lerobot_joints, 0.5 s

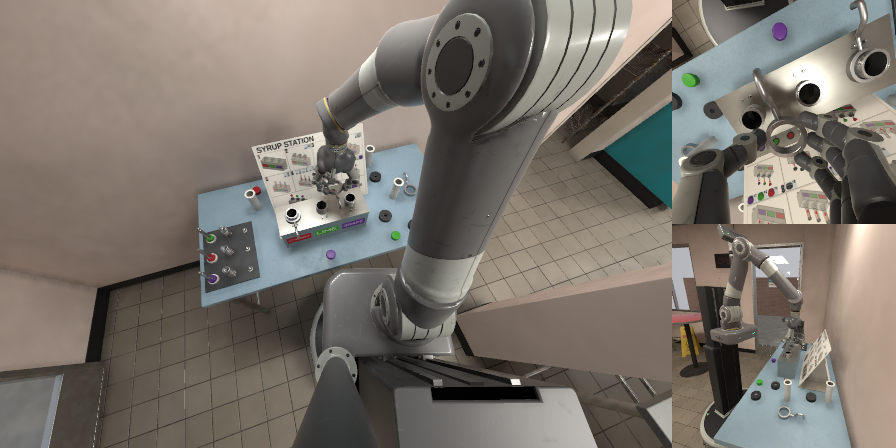R joints -3 15 18 121 -19 50 -67, 476 154 213, 1 2 -100, 19 98 2, 51, tips 0 -35 175, 30 27 176, 0 40 178, -30 26 177. Torso joints 783. Base. Head 0 63. Camera 3 156 844, 45 0 -89, -1 -100 0
{"j1.pos": -3.3, "j2.pos": 15.5, "j3.pos": 18.4, "j4.pos": 121.1, "j5.pos": -19.3, "j6.pos": 50.5, "j7.pos": -66.6, "grip.pos": 34, "thumb_x.pos": 0.0, "thumb_y.pos": -34.8, "thumb_z.pos": 175.1, "index_x.pos": 30.3, "index_y.pos": 26.5, "index_z.pos": 176.3, "middle_x.pos": 0.0, "middle_y.pos": 39.8, "middle_z.pos": 178.5, "ring_x.pos": -30.3, "ring_y.pos": 26.4, "ring_z.pos": 176.5, "t1.pos": 782.9, "forward.pos": 0.0, "left.pos": 0.0, "turn_left.pos": 0.0, "pan.pos": -0.4, "tilt.pos": 63.2}

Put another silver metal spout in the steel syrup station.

{"j1.pos": -8.1, "j2.pos": 16.1, "j3.pos": 21.6, "j4.pos": 125.6, "j5.pos": -19.3, "j6.pos": 45.3, "j7.pos": -63.1, "grip.pos": 24, "thumb_x.pos": 0.0, "thumb_y.pos": -22.4, "thumb_z.pos": 171.9, "index_x.pos": 30.3, "index_y.pos": 24.7, "index_z.pos": 175.7, "middle_x.pos": 0.0, "middle_y.pos": 21.1, "middle_z.pos": 174.5, "ring_x.pos": -30.3, "ring_y.pos": 25.2, "ring_z.pos": 176.3, "t1.pos": 783.0, "forward.pos": 0.1, "left.pos": 0.0, "turn_left.pos": 0.0, "pan.pos": -0.4, "tilt.pos": 63.2}
